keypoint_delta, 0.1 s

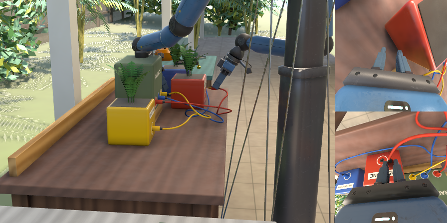R 214 433 2048, -50 86 8, -16 -1 -99, 16. L -25 462 2128, 45 89 -1, 56 -29 -77, 30. Base. Camera 1361, 0 26 97, 100 1 0

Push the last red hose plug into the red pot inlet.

R501525520498501484504501515 L505500500 B500500500
